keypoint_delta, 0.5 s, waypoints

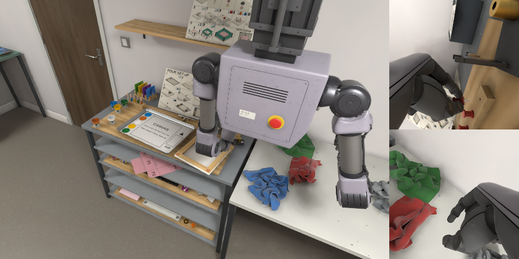R 706 766 882, -4 100 -7, 44 8 89, 11, tips 15 28 125, 22 65 126, 5 43 74, -11 40 66, -27 38 59. L 174 956 1229, -50 69 52, -52 24 -82, 0, tips 14 -35 125, 21 -54 126, 5 -44 66, -12 -42 59, -27 -39 54. Base. Camera 1019, 1 61 79, 100 -2 0

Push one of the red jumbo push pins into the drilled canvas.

R500500500t500500500i500500500m500500499r500499499l500500500 L500503501497500496502498504t502492498i499508497m500500500r500500499l500500500
